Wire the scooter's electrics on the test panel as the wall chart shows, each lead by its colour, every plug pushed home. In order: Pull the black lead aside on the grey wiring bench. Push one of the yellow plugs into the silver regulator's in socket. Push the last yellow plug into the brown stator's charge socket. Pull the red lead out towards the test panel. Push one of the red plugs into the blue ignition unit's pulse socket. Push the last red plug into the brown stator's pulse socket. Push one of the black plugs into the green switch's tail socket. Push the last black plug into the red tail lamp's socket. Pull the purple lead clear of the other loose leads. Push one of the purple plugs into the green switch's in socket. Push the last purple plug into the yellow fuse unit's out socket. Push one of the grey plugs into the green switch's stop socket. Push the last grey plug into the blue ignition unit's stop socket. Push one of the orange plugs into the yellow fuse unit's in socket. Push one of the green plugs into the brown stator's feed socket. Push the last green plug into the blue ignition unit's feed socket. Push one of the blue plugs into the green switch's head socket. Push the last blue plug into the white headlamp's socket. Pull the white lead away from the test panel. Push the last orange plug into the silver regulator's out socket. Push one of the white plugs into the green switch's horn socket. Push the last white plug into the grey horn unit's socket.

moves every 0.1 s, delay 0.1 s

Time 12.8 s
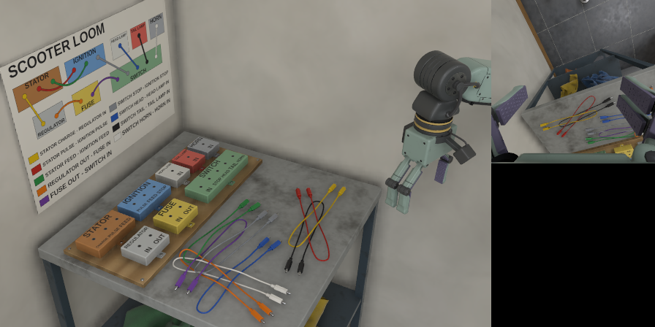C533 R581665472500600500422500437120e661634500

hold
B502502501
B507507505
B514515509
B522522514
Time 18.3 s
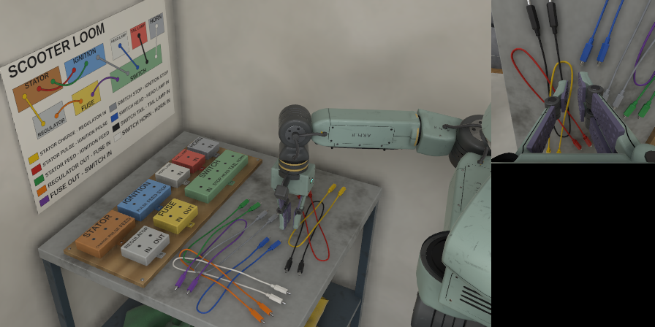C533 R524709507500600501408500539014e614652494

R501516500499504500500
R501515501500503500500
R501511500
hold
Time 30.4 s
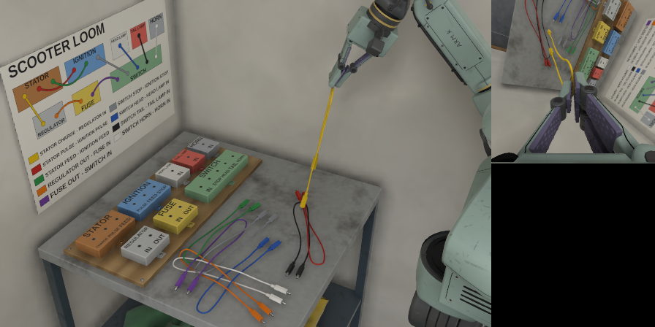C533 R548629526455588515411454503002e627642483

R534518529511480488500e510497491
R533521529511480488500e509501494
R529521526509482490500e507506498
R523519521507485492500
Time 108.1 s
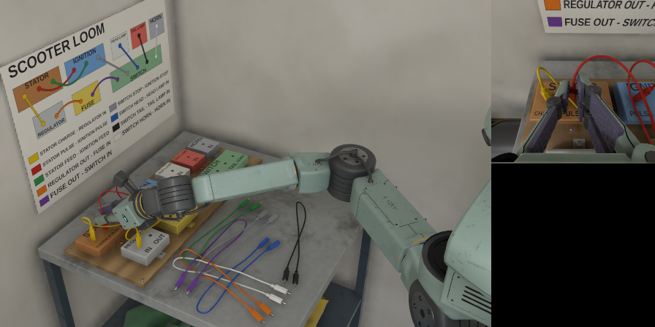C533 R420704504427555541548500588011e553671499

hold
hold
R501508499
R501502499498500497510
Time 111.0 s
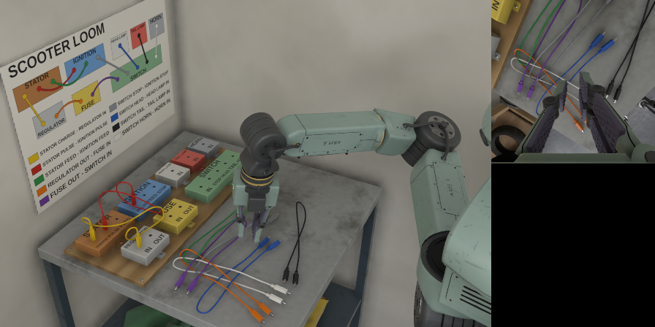C533 R503695481491599512600509504017e591653500

R548521489488514494500
R540523491491510495500
R531526493495505497500
R518525495498502498500
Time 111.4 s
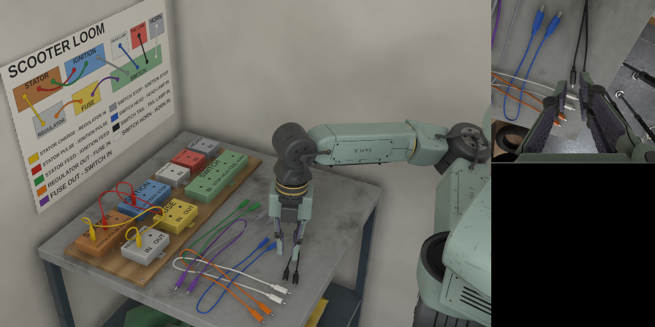C533 R522704477499600498599501486017e608658498

R507520498
R502512499
R501504500499500500500
hold
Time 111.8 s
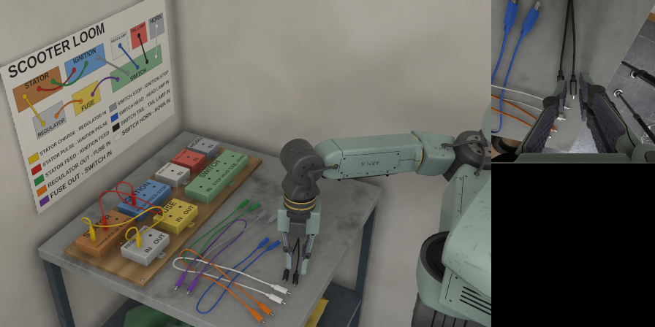C533 R525711476500600497599500485017e613662497

hold
R501504501
R502510501
R502512500
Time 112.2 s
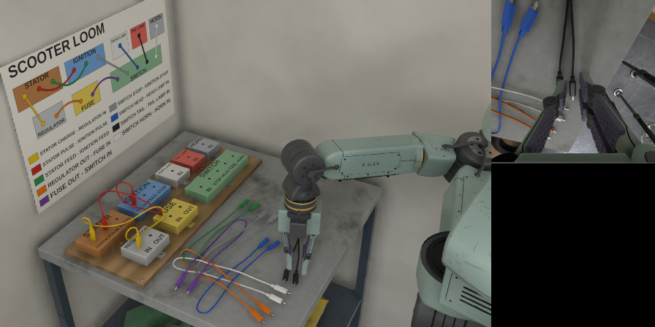C533 R526713477500600496599500485017e614663497

R501511500e501508501
R500509500e500507501
R500506500e500505501
R500503500
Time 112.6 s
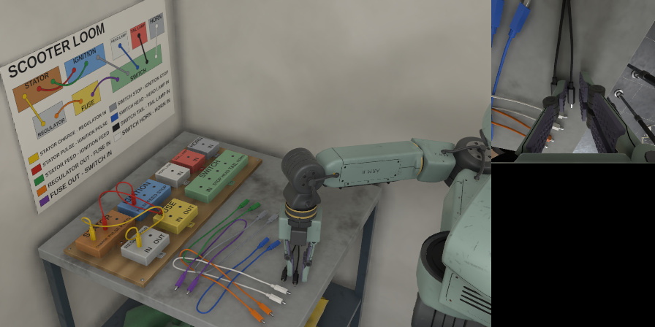C533 R526717477500600496599500485017e614666497

hold
hold
R500500500500500500483
hold
hold
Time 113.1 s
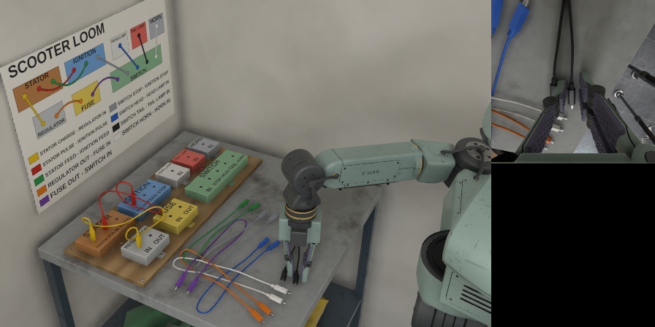C533 R526717477500600496599500485017e614667497

hold
hold
hold
hold
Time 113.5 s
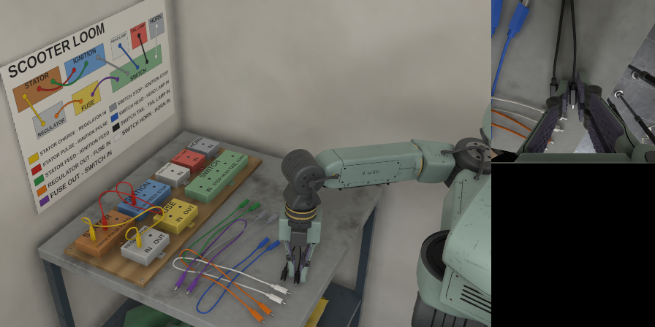C533 R526718477500600496599500485011e614667497

hold
R496487508502498501500
R492475517504496502500
R488470527507492503500
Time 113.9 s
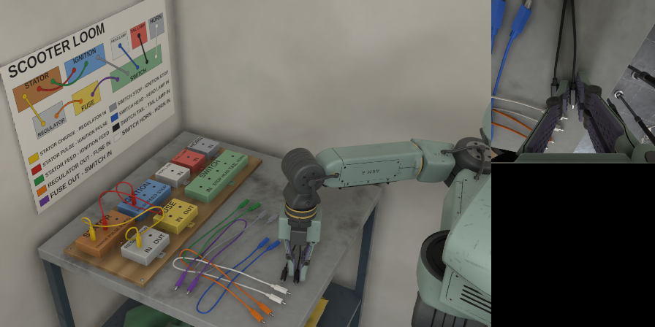C533 R525715478499600498599501486010e614666497

R483471535510488505500
R479475542513486506500
R479481544514485506500
R478484547515483507500
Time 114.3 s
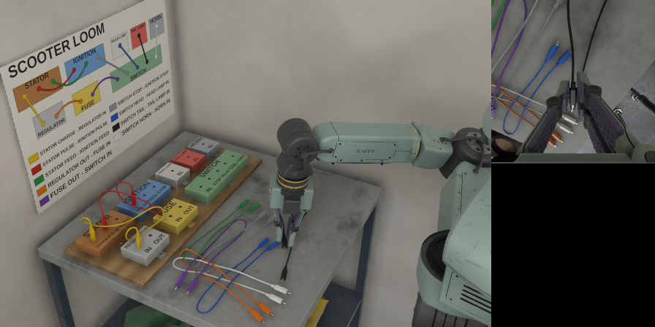C533 R518703492492599510600508502010e611660497

R478486546515483507500
R478486546515483508500
R478485547516482508500
R478485548517482508500
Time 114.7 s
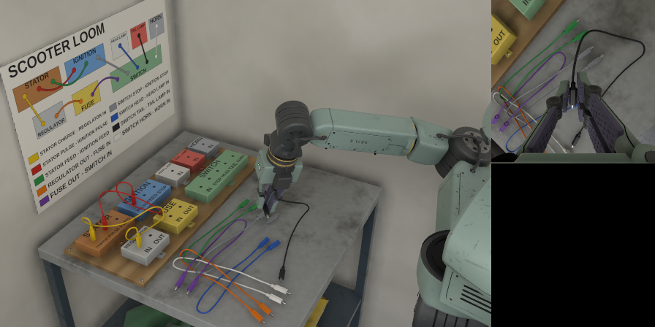C533 R508696513477594526594514530010e610661498

R478486547517482509500
R478486546516481509500
R479486546516481508500
R479488547517482508500
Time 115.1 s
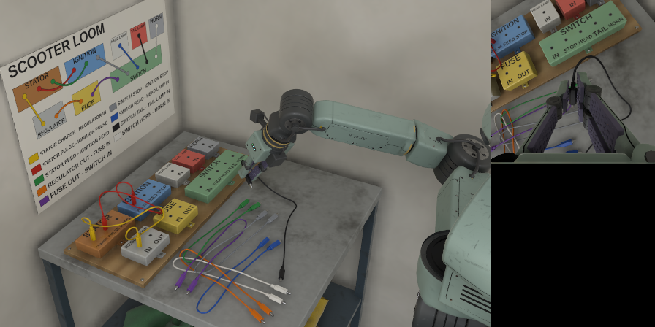C533 R499690533457582538580515558010e611666499

R479490548517482508500
R480493548515483508500
R480496549514484508500
R481506547512488506500
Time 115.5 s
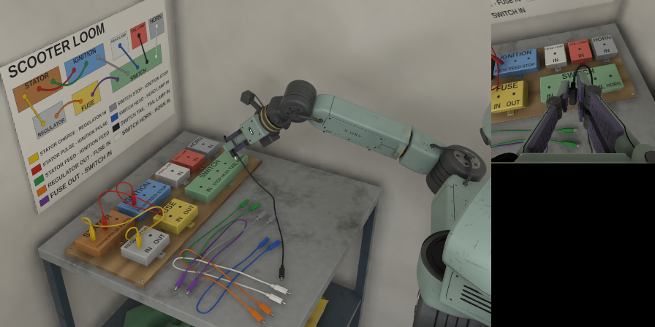C533 R489685554438567541560507580010e608674500

R484517543509492505500
R488527530505496503500
R493532517
R497528507
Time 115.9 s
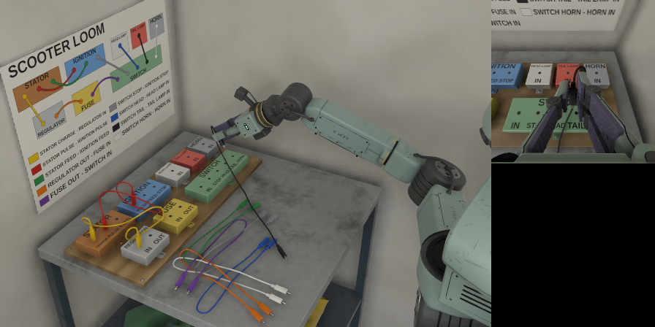C533 R482691571429558539548500588010e600683502

R499522502
R500513500
hold
hold
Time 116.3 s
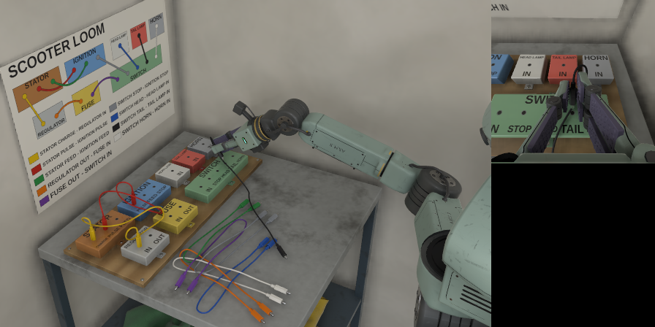C533 R482701573428557540548500587010e600688502

hold
R499500499500494500500
R499500499500489500500
R499501499499487500500
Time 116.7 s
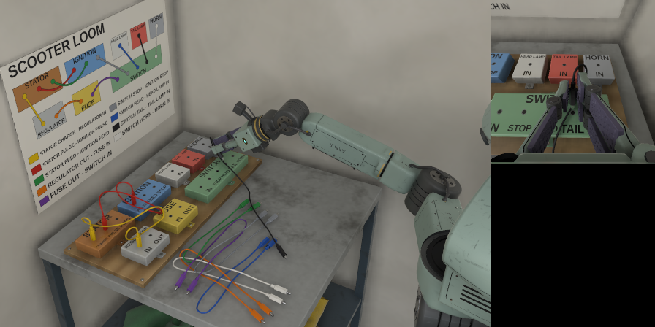C533 R482701573427557538546499589010e599688502

R499501498499487500500
R500501498500487500500
R499500498500488500500
R499500499500492500500
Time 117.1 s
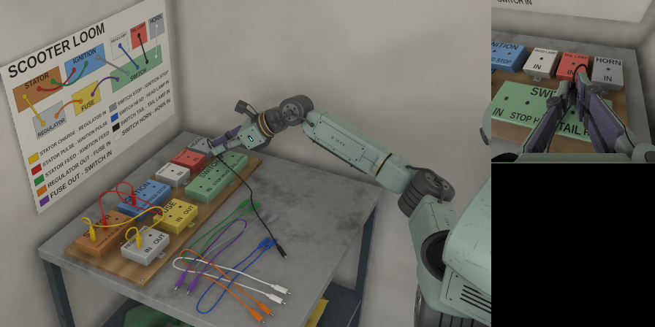C533 R481701572421558522527500596010e596690502

hold
hold
R502503500
R504506500
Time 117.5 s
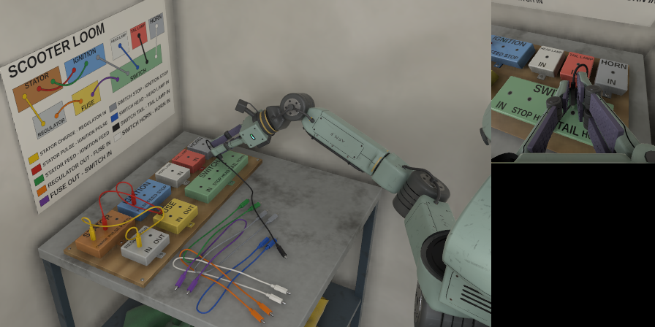C533 R481701572420558517520500598010e594690502

R504507500
R504506499
R504505499
R504506499
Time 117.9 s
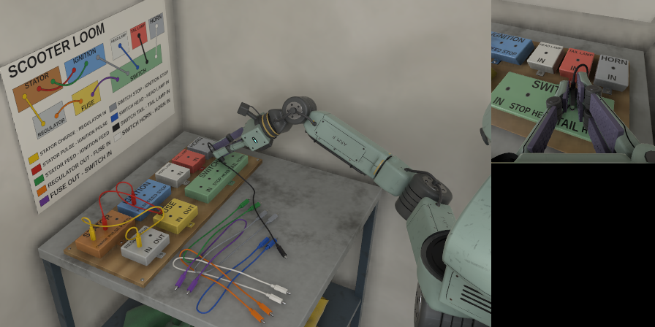C533 R482703572420557517521500598010e595692502

R506506499
R508506499
R510505498
R511506498
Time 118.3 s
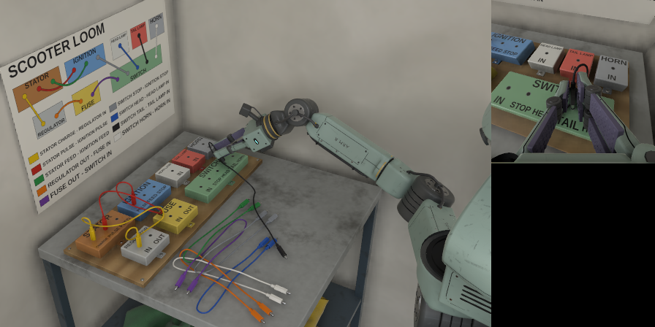C533 R483703572419555518521499598010e597693501

R510507498
R508506499
R503506500
R500507501
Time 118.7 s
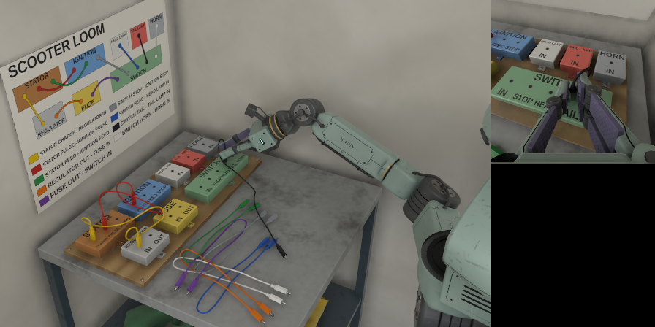C533 R487703571419556517521500598010e599693501

R499510501
R499513501
R499515501
R499517501
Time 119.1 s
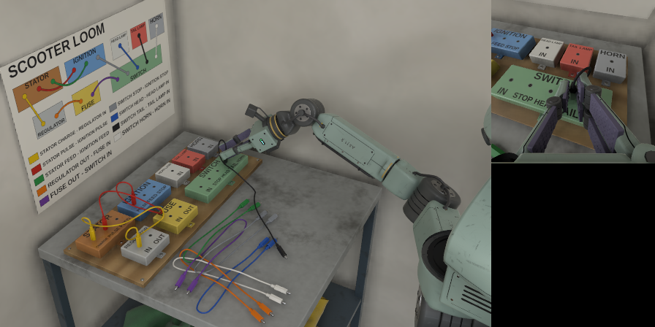C533 R487703571419556517521500598010e599694501

R499516501
R500516501
hold
hold
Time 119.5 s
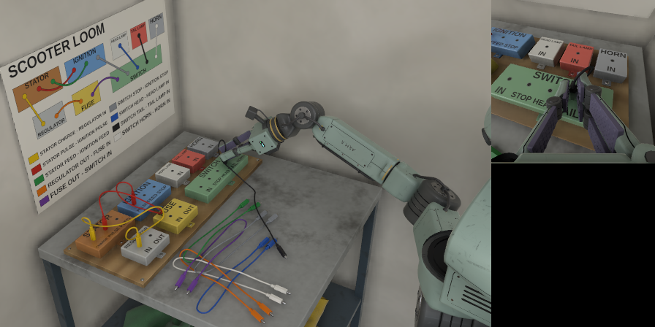C533 R487705571419555518521499598010e599695500

hold
R499507501
R499501501499500497510
R500500500499500498507
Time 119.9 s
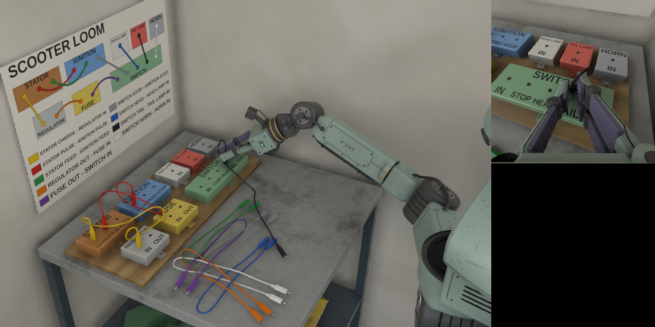C533 R486705571419556517521500598010e599695501

hold
R500499500
hold
hold
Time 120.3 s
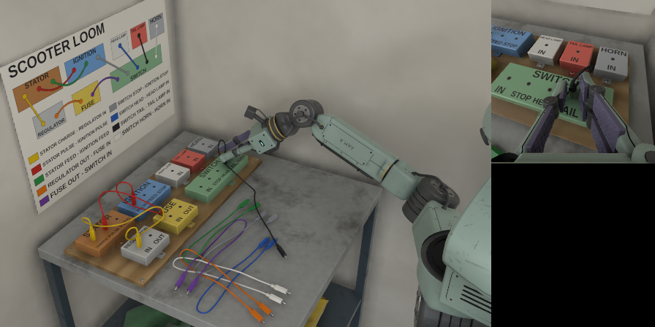C533 R487705571420557517521500598017e599694501

hold
R511490498
R522479495499501499500
R529469492496506494500
R530467487492510490500
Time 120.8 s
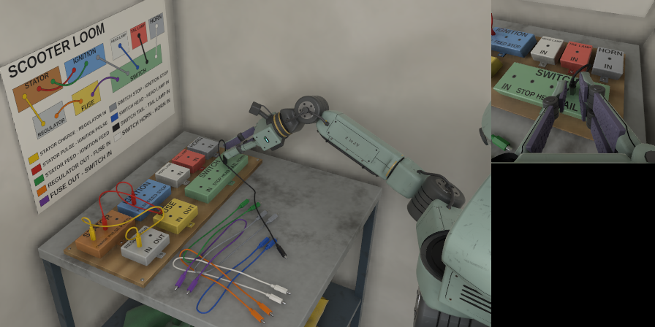C533 R491700570420558517521500598017e603692500

R526476473489513487500e519465497
R521491459488514486500
R516501452488515485500
R513506450488516484500
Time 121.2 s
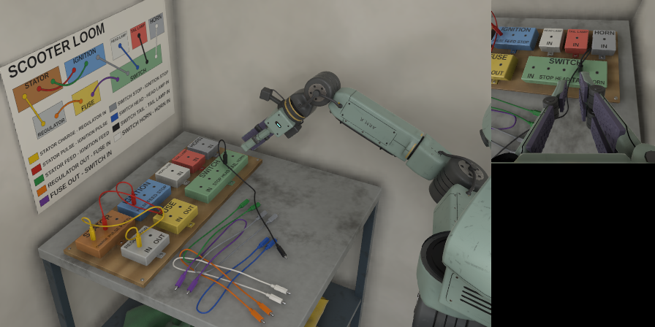C533 R502691559435573521539508591017e612678499

R510509450487516484500
R509510449486516484500
R509510450486515484500
R509510451487515484500
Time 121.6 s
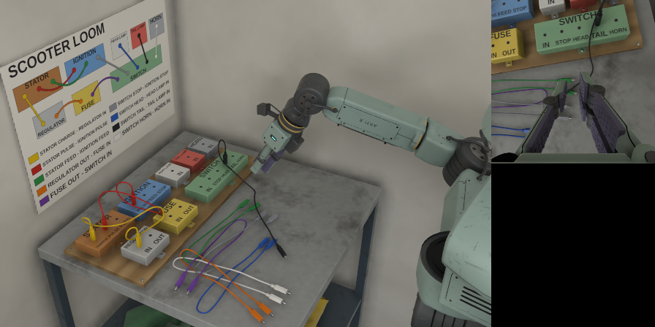C533 R508693538459589520563512577017e615665497

R510510450487516484500
R510511449487516484500
R510513450487515485500
R510516452488513486500
